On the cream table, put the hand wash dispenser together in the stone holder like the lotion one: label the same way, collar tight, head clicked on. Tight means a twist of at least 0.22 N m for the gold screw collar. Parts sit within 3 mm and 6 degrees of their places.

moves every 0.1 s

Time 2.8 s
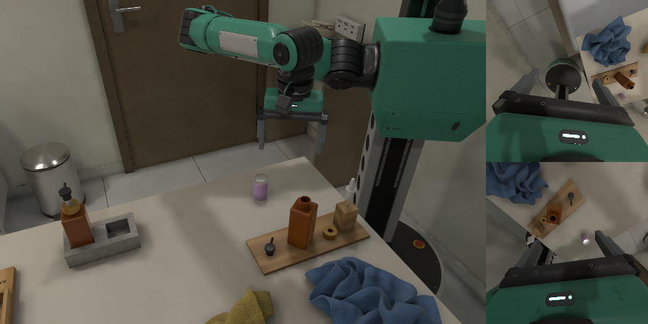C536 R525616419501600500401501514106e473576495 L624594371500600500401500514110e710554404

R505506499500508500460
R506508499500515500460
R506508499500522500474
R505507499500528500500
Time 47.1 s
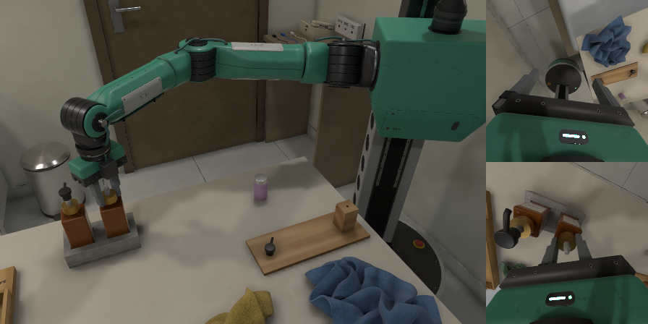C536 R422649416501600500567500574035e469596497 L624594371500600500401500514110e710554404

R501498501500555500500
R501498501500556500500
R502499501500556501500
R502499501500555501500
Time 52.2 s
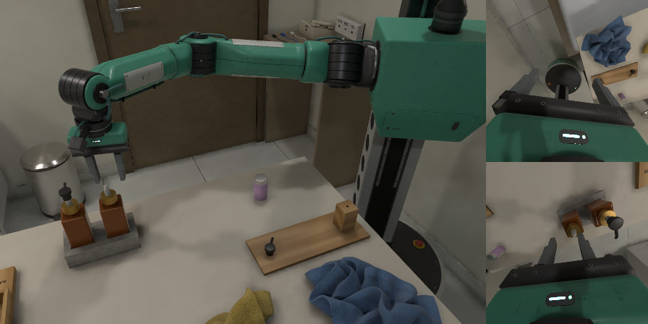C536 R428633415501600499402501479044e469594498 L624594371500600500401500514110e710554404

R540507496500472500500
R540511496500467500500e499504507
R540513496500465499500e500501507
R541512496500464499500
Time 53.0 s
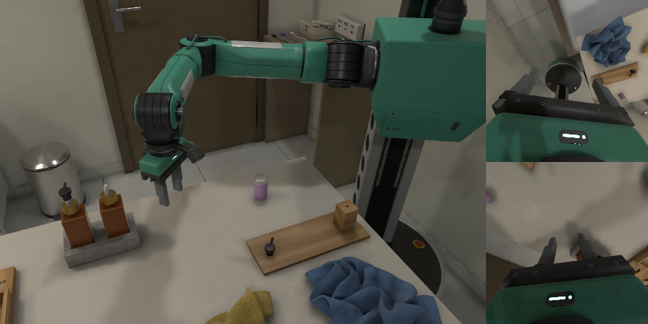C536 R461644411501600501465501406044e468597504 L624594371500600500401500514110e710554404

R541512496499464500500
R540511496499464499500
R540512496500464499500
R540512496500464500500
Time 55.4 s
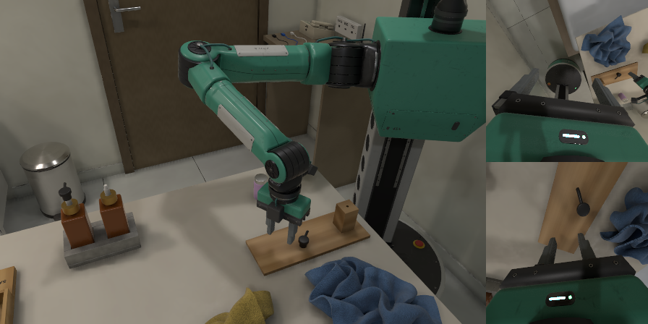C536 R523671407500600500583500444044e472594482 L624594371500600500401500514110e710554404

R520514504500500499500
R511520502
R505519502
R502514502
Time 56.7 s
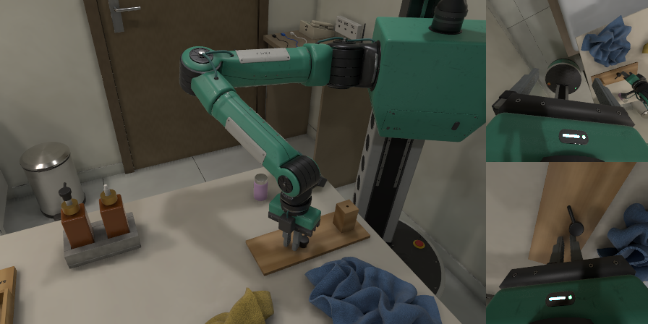C536 R529680408501600500583499444013e473596477 L624594371500600500401500514110e710554404

R501498501500500500531
hold
hold
hold
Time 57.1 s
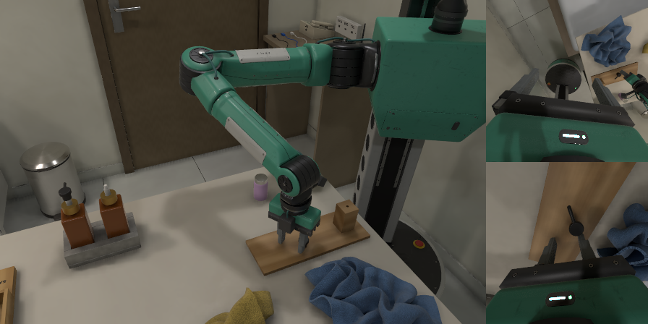C536 R529680408501600500583499444044e473596477 L624594371500600500401500514110e710554404

R501493500
R501481500
R501474501
R501474501
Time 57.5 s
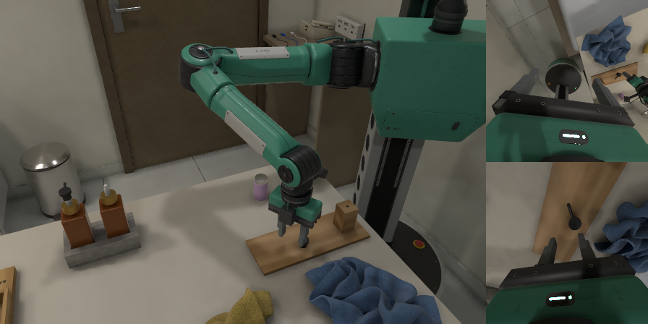C536 R529673408501600500583499444044e472595479 L624594371500600500401500514110e710554404

R501481501e500492502
hold
R501497500
hold
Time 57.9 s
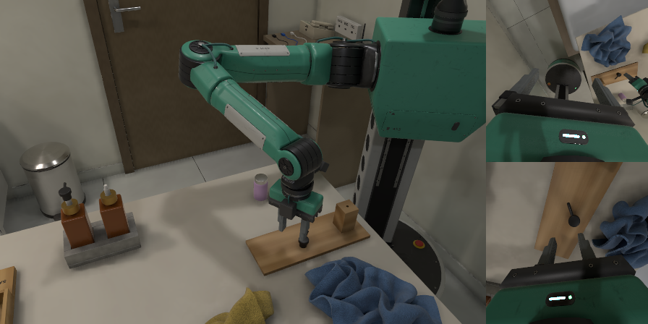C536 R529669408501600500583499444044e472593480 L624594371500600500401500514110e710554404

hold
hold
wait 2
R512502504
R522507507500500501500
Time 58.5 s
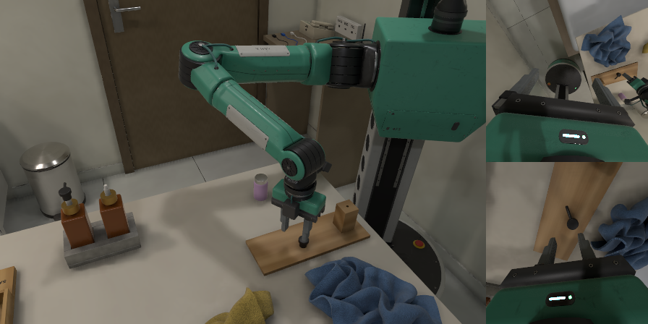C536 R532670409501600500583499444044e472593479 L624594371500600500401500514110e710554404

R521516507
R514523505
R507522503
R503517502
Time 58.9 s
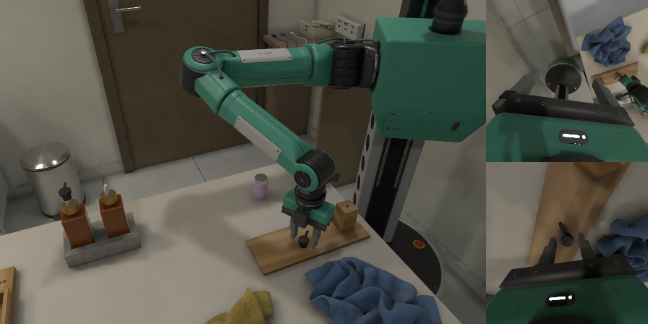C536 R537679410500600500583500444044e474595473 L624595371500600500401500514110e710554404

R501508501
R501502501
hold
R501499501499500500469
hold
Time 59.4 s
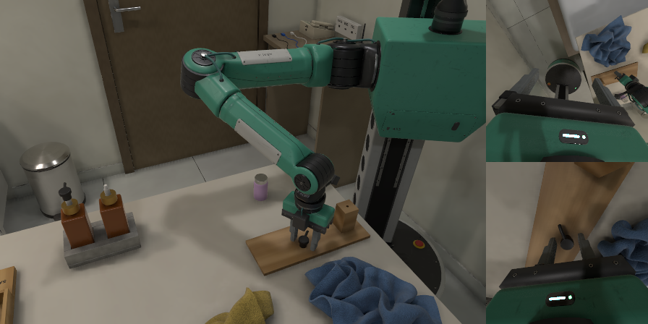C536 R537681410500600500583500444036e474596473 L624594371500600500401500514110e710554404

hold
hold
hold
hold
R500486501
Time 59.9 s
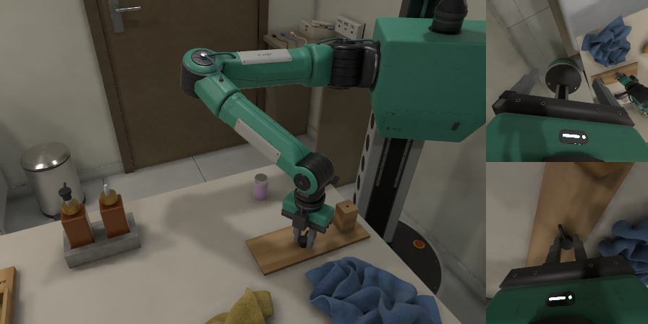C536 R537681410501600500583499444024e474596473 L624594371500600500401500514110e710554404

R497474501500499500500e500490505
R486467501500497500500
R472467502501495501500
R458470503501492501500
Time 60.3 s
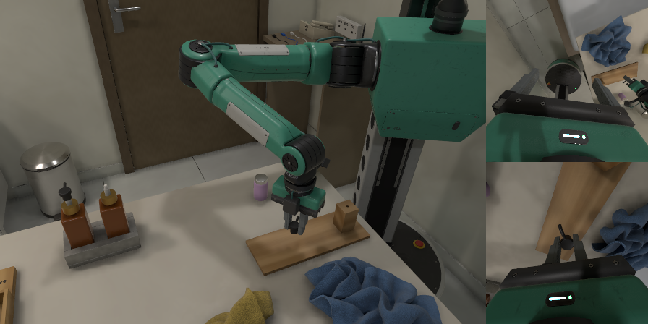C536 R528667411500600500586500449024e472593481 L624594371500600500401500514110e710554404

R449473503500489500500
R444475504500487500500
R444476504500486501500
R444477504500486501500
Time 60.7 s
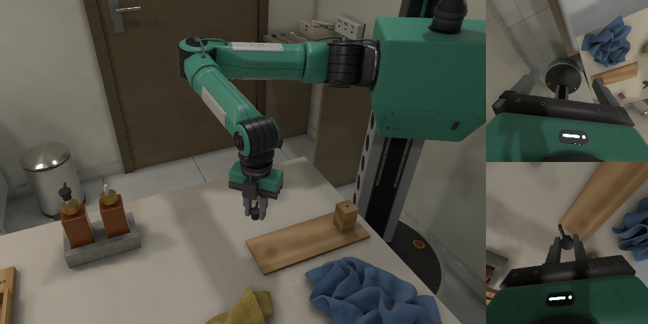C536 R504657412501600499594499467024e469596497 L624594371500600500401500514110e710554404

R444478504501486501500
R443478504501486501500
R443477504500486500500
R444477503500486500500
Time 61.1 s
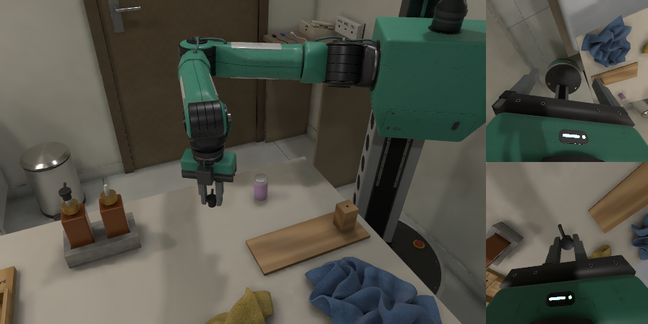C536 R479647413502600500599498487024e468599505 L624594371500600500401500514110e710554404

R443477503500486501500e501496500
R443478503500486501500e501492497
R443477504500486501500e500494494
R444477504500487501500e501492490
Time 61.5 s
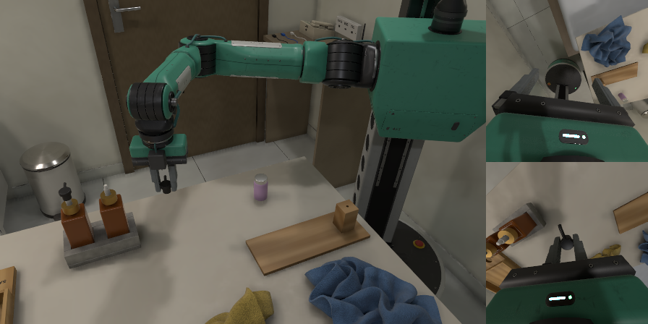C536 R454638414502600500600498508024e468597506 L624594371500600500401500514110e710554404

R445479503500488501500
R449479503500490501500
R454482503501493501500
R460487502501496502500
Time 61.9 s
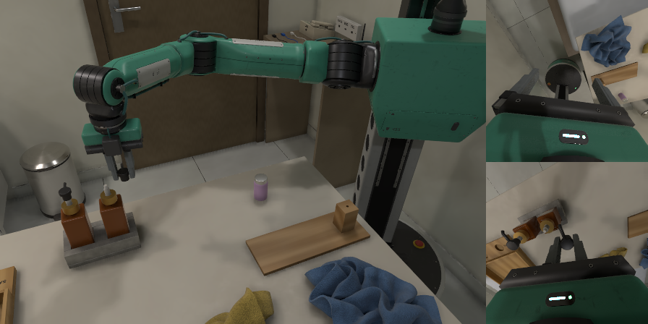C536 R432630415502600500598498520024e469593500 L624594371500600500401500514110e710554404

R466493501
R475501501
R484507501
R492507501
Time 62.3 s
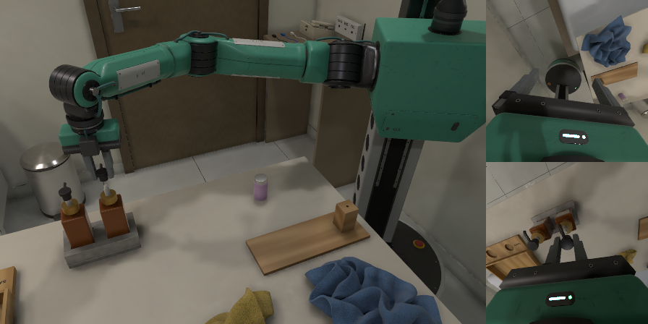C536 R422632415501600501598499521024e470591494 L624594371500600500401500514110e710554404

R498504501
hold
R502499501
hold
hold
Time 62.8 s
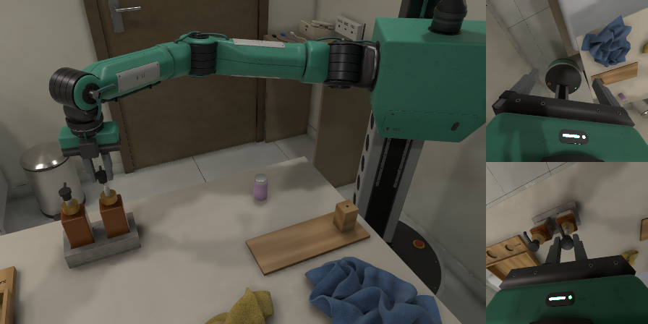C536 R422633415501600500598499521024e470592494 L624594371500600500401500514110e710554404

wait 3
R502499501
R501501502
R501503503499499500500
R501504504
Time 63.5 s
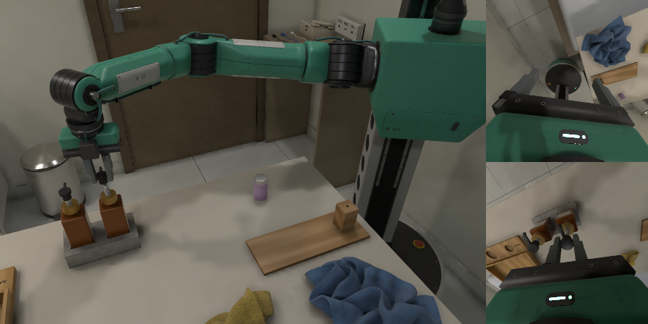C536 R422634415501600500598499522024e469592495 L624594371500600500401500514110e710554404

R501503503
R502503502
R502504501
R501504501
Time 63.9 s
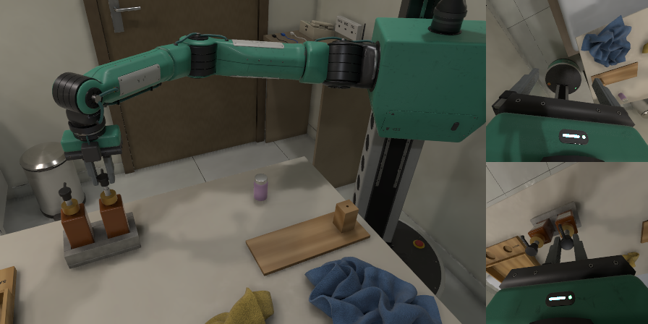C536 R422636416501600500598499522024e469593496 L624594371500600500401500514110e710554404

R501504501
R502504502
R502505501
R501506501
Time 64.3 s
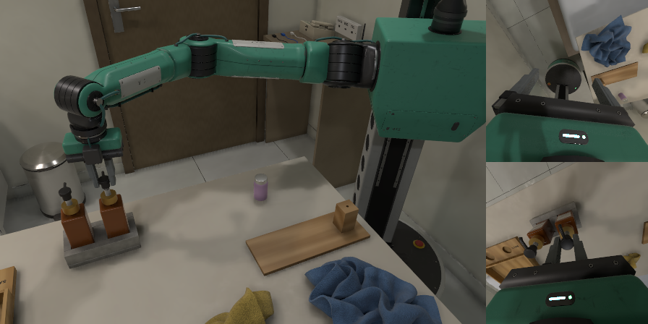C536 R422638416500600499598500522024e469594496 L624594371500600500401500514110e710554404

R501508501
R501509501500500499500
R501510501
R500512501
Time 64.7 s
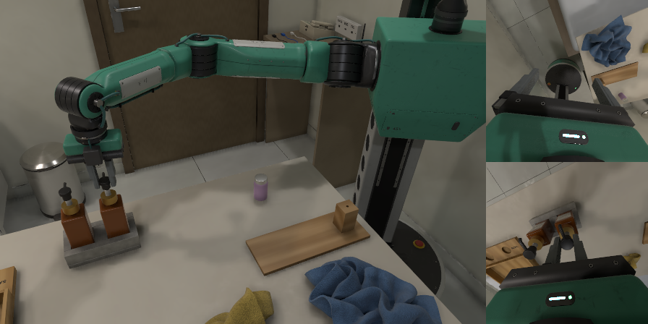C536 R422639416501600499598500522024e469594496 L624594371500600500401500514110e710554404

R500513501
R501512501
R501511501
hold
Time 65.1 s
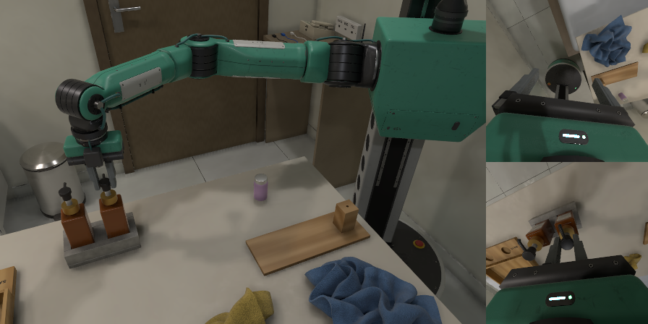C536 R422640416501600499598500522024e469594496 L624594371500600500401500514110e710554404

hold
R501505501
R501500501
R501497501
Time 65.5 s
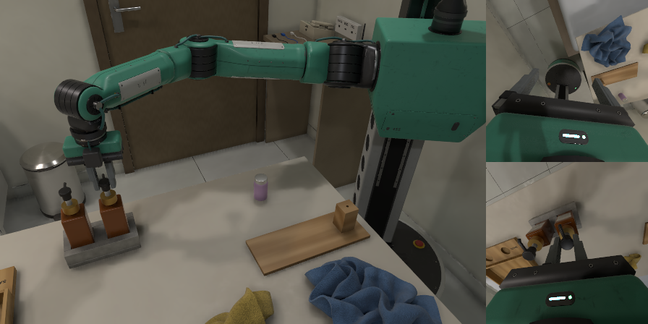C536 R421640416501600500598499522024e469594496 L624595371500600500401500514110e710554404

R502495501
hold
R502495501
hold
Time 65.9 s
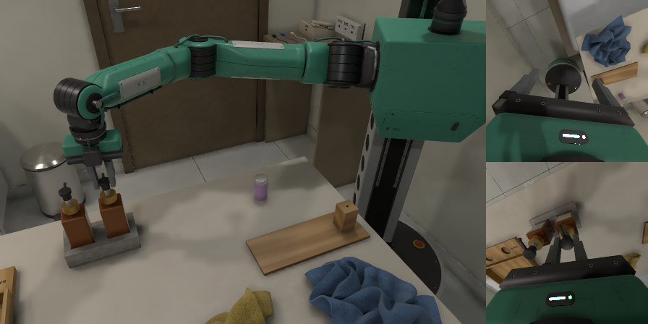C536 R422639416501600500598499522024e469594496 L624594371500600500401500514110e710554404

hold
hold
R502500501
R502502502
hold
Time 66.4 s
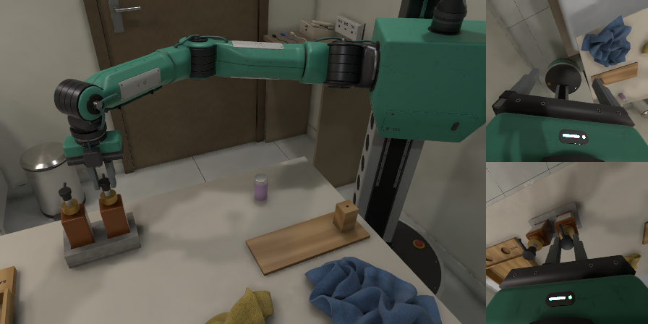C536 R422640416501600499598499522024e469594496 L624594371500600500401500514110e710554404

R501500501500500500514
hold
hold
hold
R502497501
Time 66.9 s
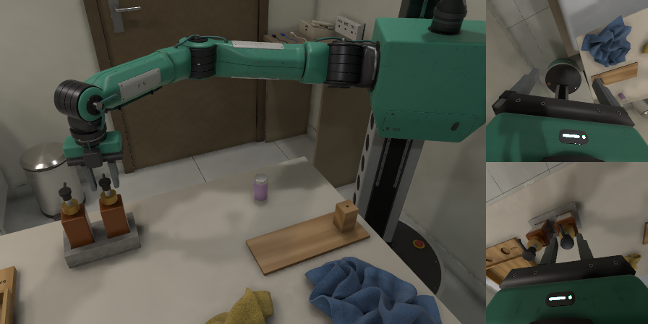C536 R422640416501600500598499522038e469594496 L624594371500600500401500514110e710554404

R502487501
R502475502
R505464503e502487496
R509458505
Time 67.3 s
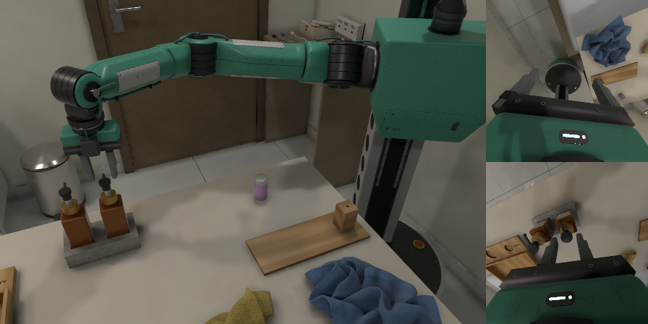C536 R422631416501600500598499522038e469592496 L624594371500600500401500514110e710554404

R518460511
R526467516
R528475518
R527481517
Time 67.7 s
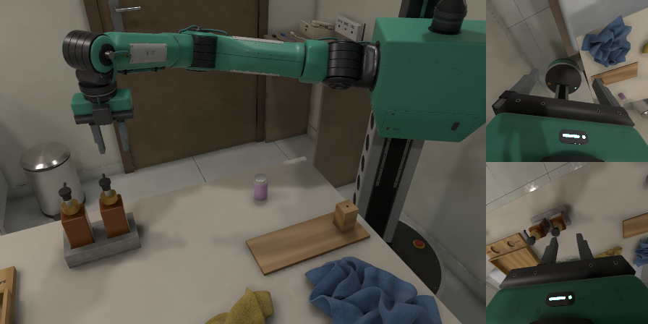C536 R431616422501600499598499522038e469592503 L624594371500600500401500514110e710554404

R524486514
R519490511
R511494507
hold
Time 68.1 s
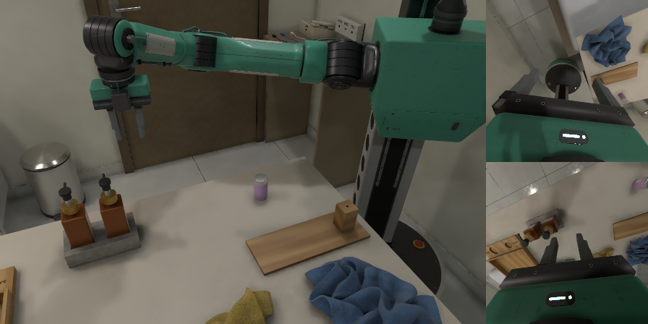C536 R439612427501600500597499522038e468595507 L624594371500600500401500514110e710554404

hold
hold
hold
hold
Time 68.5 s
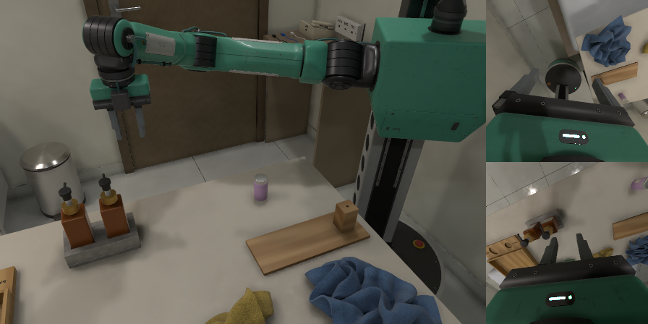C536 R438612427501600500597499522038e468595507 L624594371500600500401500514110e710554404

hold
hold
hold
hold
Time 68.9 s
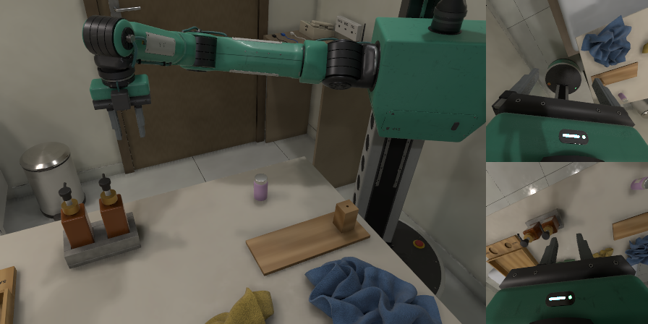C536 R438612427501600500597499522038e468595507 L624594371500600500401500514110e710554404

hold
hold
hold
hold
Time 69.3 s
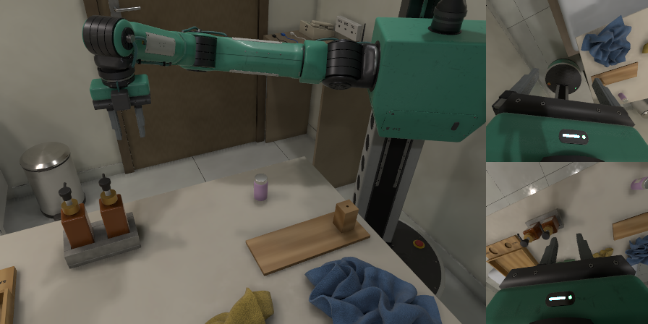C536 R438612427501600500597499522038e468595507 L624594371500600500401500514110e710554404

done
